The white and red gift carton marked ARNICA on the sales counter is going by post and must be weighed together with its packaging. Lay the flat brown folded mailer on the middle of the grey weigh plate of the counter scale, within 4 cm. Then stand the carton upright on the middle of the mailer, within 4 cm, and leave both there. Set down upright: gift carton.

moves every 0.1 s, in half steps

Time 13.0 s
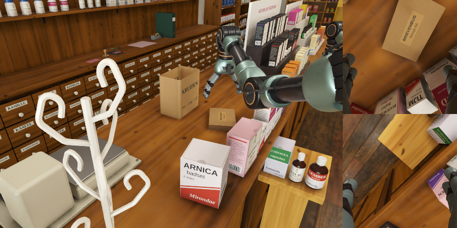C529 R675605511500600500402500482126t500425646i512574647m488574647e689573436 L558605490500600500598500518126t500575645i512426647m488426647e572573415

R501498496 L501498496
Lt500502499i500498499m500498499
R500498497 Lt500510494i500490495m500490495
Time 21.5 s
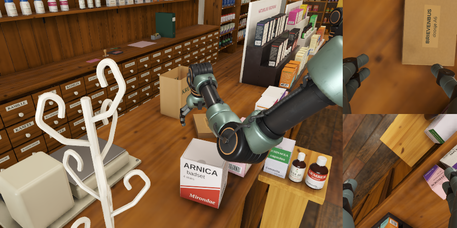C529 R675592510500600500402500482126t500425646i512574647m488574647e689561436 L528625467501595532600497505096t500558647i512444648m488444648e546588373

L494498494
hold
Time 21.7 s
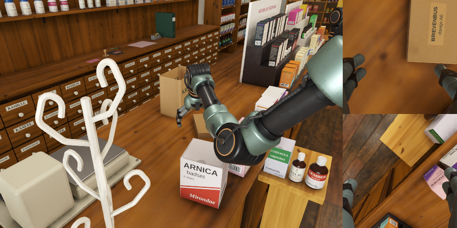C529 R675592510500600500402500482126t500425646i512574647m488574647e689560436 L527625466501595532600497505105t500562646i512440647m488440647e545588372

L504498499
L508498503t500509500i500491500m500491500
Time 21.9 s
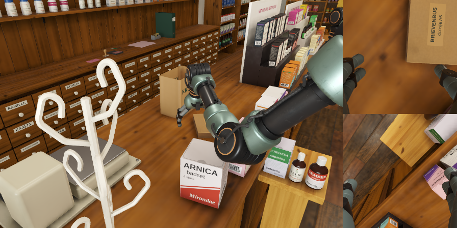C529 R675592511500600500402500482126t500425646i512574647m488574647e689560436 L527625466501595531600497505106t500562646i512439647m488439647e545588372

L518496510t500515499i500483498m500483498
L538496527497500500500t500521494i500479493m500479493
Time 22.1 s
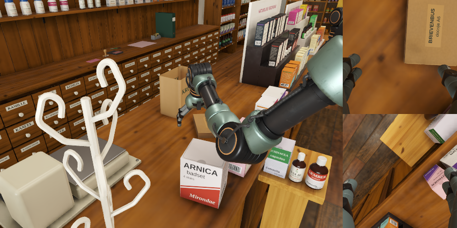C529 R675592510500600500402500482126t500425646i512574647m488574647e689561436 L529625467501595531600497505124t500571646i512430647m488430647e547589373

L558496544494500503500i500486494
L568492551494502503500t500509495
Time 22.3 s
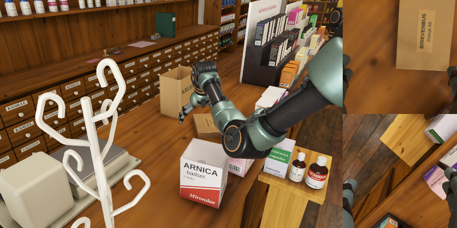C529 R675592510500600500402500482126t500425646i512574647m488574647e689561436 L535625472500596529600498505126t500582642i512419642m488419642e553589380

L568492545494502503500
L552492532494500503500
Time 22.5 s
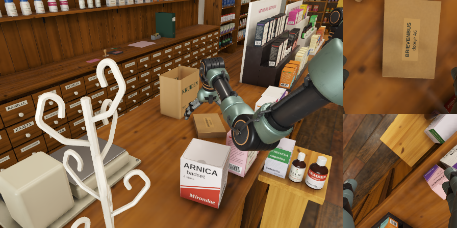C529 R675592511500600500402500482126t500425646i512574647m488574647e689561436 L542624478500596527600499504126t500585640i512416641m488416640e560588386

L533494518
L517494508
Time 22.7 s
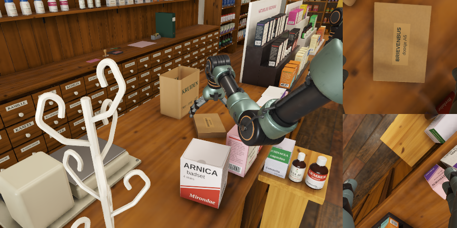C529 R676592511500600500402500482126t500425646i512574647m488574647e689561436 L545624480499597526600500505126t500586639i512416641m488416640e563587389

L506496500
hold
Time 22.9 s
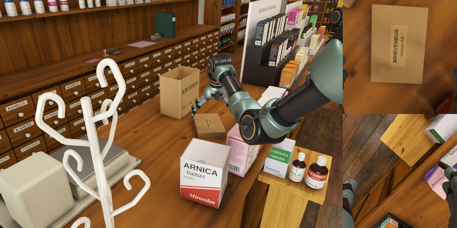C529 R675592511500600500402500482126t500425646i512574647m488574647e689561436 L547624481499597526600500505126t500586639i512416641m488416640e564587390

hold
hold
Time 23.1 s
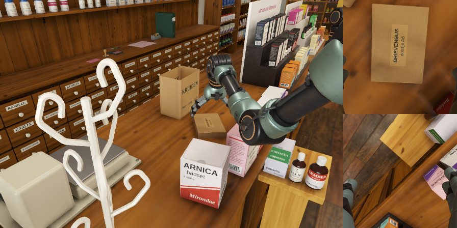C529 R675592510500600500402500482126t500425646i512574647m488574647e689561436 L547624481499597526600500505126t500586639i512416641m488416640e564587390

hold
L499514499
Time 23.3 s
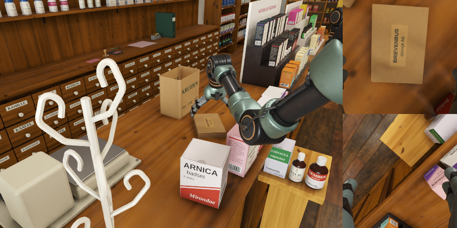C529 R675592511500600500402500482126t500425646i512574647m488574647e689561436 L547624481499597526600500505126t500586639i512416641m488416640e564587390

L499530499
L499550499499502501500
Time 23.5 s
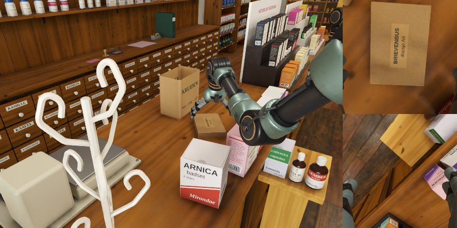C529 R675592511500600500402500482126t500425646i512574647m488574647e689561436 L546627481499597526600500505126t500586639i512416641m488416640e564588389

L499560501t500493504i500504503m500503503
L500556503i500505503m500504503
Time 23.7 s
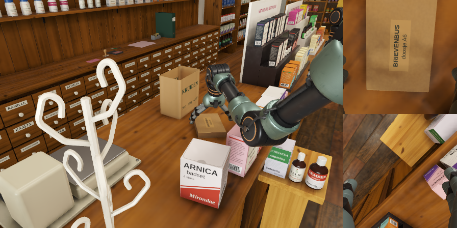C529 R675592510500600500402500482126t500425646i512574647m488574647e689561436 L546633481499597525600500504126t500586639i512416641m488416640e565588389

L500544503t500494504i500506504m500506504
L500530500t500497502i500506503m500507504
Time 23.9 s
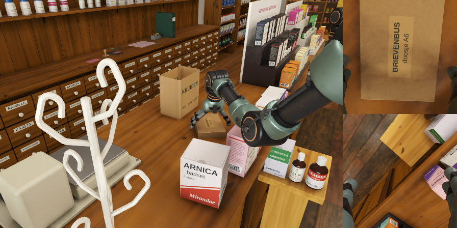C529 R675592511500600500402500482126t500425646i512574647m488574647e689561436 L546639482499597525600500504126t500580642i512419643m488418642e565588389

L501516499t500497502
L503506497t500499500m500503501
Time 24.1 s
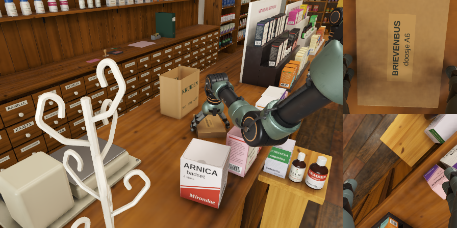C529 R675592511500600500402500482126t500425646i512574647m488574647e689561436 L546642482499597525600500504126t500579644i512423645m488422645e566588389

Lt500495502i500505502m500505502
Lt500500499i500501500m500502500
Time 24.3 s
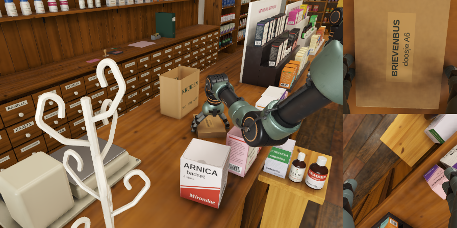C529 R675592510500600500402500482126t500425646i512574647m488574647e689561436 L546642482499597525600500504126t500576645i512426646m488426646e566588389

Lt500496501i500503501m500506502
Lt500495500i500508500m500505500
Lt500487501i500512500m500511500
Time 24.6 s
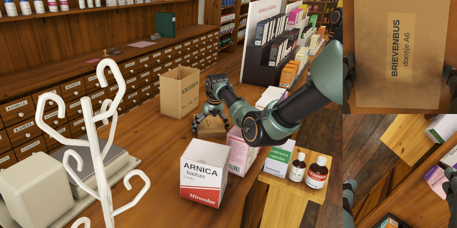C529 R675592511500600500402500482126t500425646i512574647m488574647e689561436 L546642482499597525600500504126t500573645i512429647m488430647e566588389

Lt500496502i500502501m500502501
Lt500502500i500500501m500501500
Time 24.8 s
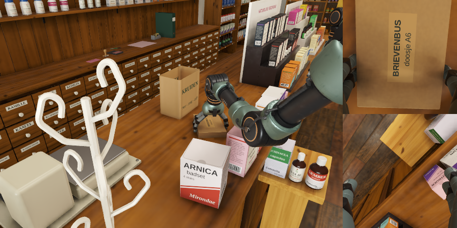C529 R675592511500600500402500482126t500425646i512574647m488574647e689561436 L546642482499597525600500504118t500568645i512433646m488434647e566588389

Lt500499501i500505501m500502501
Lt500494502i500508501m500506501
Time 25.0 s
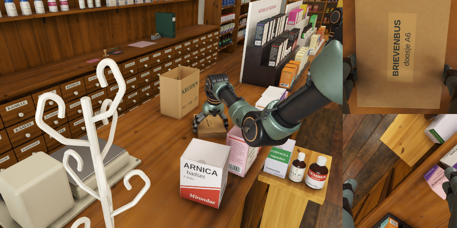C529 R675592511500600500402500482126t500425646i512574647m488574647e689561436 L546642482499597525600500504120t500570646i512433647m488433647e566588389

Lt500490502i500509501m500508501
L500492497i500507501m500506501
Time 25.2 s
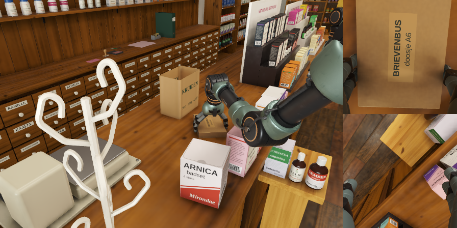C529 R675592511500600500402500482126t500425646i512574647m488574647e689561436 L546642482499597525600500504116t500568646i512435647m488435647e566588389

L500484497t500491502i500508501m500506501
L501472499
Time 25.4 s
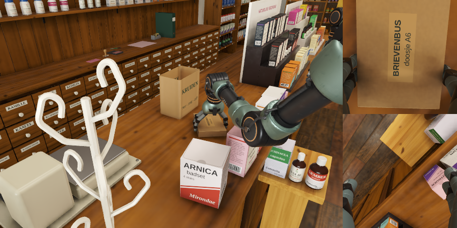C529 R675592511500600500402500482126t500425646i512574647m488574647e689561436 L546640482499597525600500504115t500568646i512435647m488435647e566588389

L501458499
L500452497
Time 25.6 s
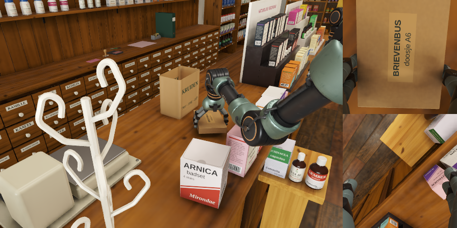C529 R675592511500600500402500482126t500425646i512574647m488574647e689561436 L546635482499597525600500504115t500568646i512436647m488436647e565588390

L500458497
L500474497
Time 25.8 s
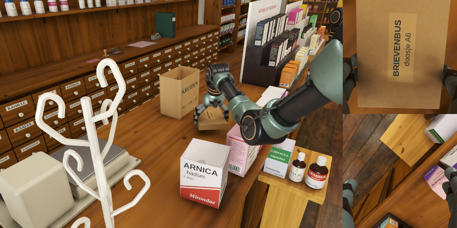C529 R675592510500600500402500482126t500425646i512574647m488574647e689561436 L546632482499597525600500504115t500568646i512436647m488436647e565587390

L500486497
hold
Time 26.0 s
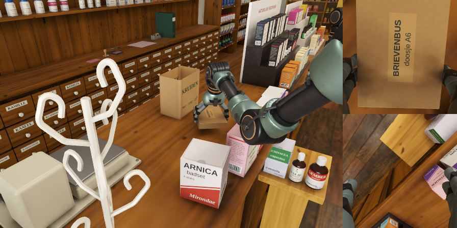C529 R675592511500600500402500482126t500425646i512574647m488574647e689561436 L546631482499597525600500504115t500568646i512436647m488436647e565587390

L503498497
hold
L497498492500498500500
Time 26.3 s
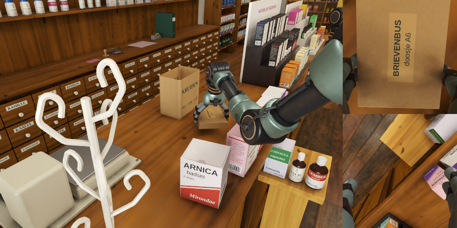C529 R675592511500600500402500482126t500425646i512574647m488574647e689561436 L546631482499597525600500504115t500568646i512436647m488436647e565587390

L486496480500496500500
L470496465499492499500
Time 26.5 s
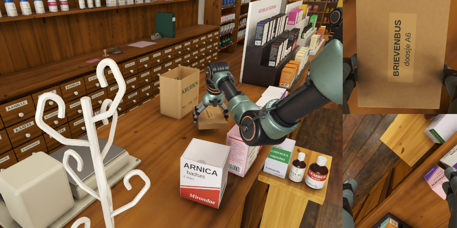C529 R675592511500600500402500482126t500425646i512574647m488574647e689561436 L545631480498597525600500505115t500568646i512436647m488436647e564588389

L452494446496488496500
L435492438496484496500
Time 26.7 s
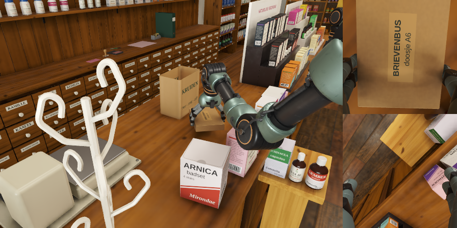C529 R675592511500600500402500482126t500425646i512574647m488574647e689561436 L540631475498597524600499510115t500568646i512436647m488436647e559589385

L422490439496482499500
L415486446499480501500
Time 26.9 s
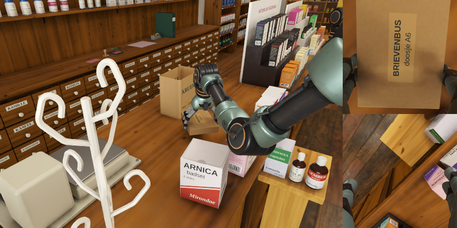C529 R675592510500600500402500482126t500425646i512574647m488574647e689561436 L534630470498597522599499515115t500568646i512436647m488436647e552589380

L412484452500480503500
L409482458500480503500
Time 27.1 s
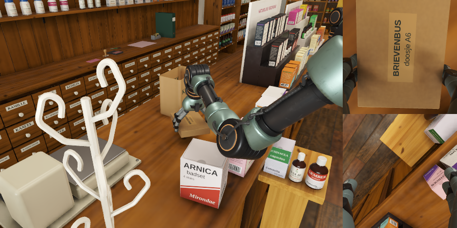C529 R675592510500600500402500482126t500425646i512574647m488574647e689561436 L521628463495597522597500524115t500568646i512436647m488436647e545587375

L408480462501482501500
L409480466501482501500
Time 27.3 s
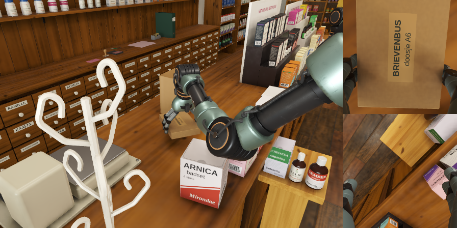C529 R675592510500600500402500482126t500425646i512574647m488574647e689561436 L513627460493597522595500530115t500568646i512436647m488436647e538584371

L411480465501482501500
L407476463501480501500
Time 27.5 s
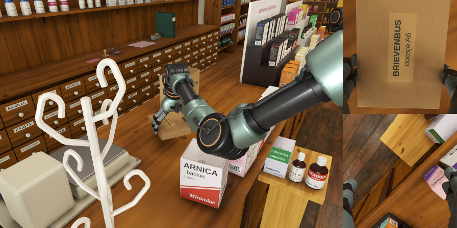C529 R675592510500600500402500482126t500425646i512574647m488574647e689561436 L503625457492597521593500536115t500568646i512436647m488436647e532580369

L408476462500480503500
L411476459500480503500
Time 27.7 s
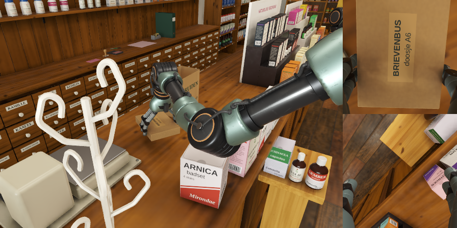C529 R675592510500600500402500482126t500425646i512574647m488574647e689561436 L493623453490597521590500543115t500568646i512436647m488436647e527576366

L414478456501480501500
L414478456501480501500
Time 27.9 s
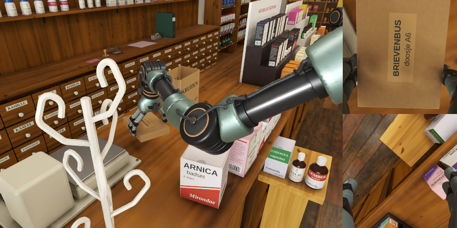C529 R675592510500600500402500482126t500425646i512574647m488574647e689561436 L480620447487597520586500551115t500568646i512436647m488436647e523572364

L414478453501480501500
L419480451501480501500
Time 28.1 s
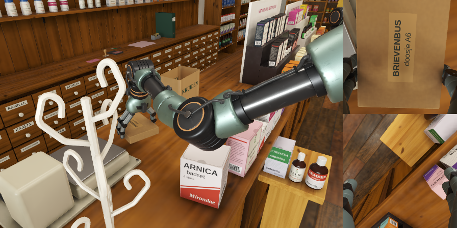C529 R675592510500600500402500482126t500425646i512574647m488574647e689561436 L470618443486597520582500558115t500568646i512436647m488436647e519568362

L416482445500478500500
L421486444500478500500
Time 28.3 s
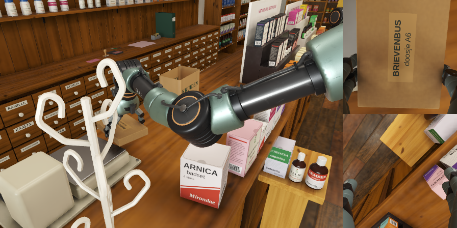C529 R675592510500600500402500482126t500425646i512574647m488574647e689561436 L460617437484597518576500565115t500568646i512436647m488436647e516564361

L422488442500480503500
L425492439500480503500t500493502i500509502
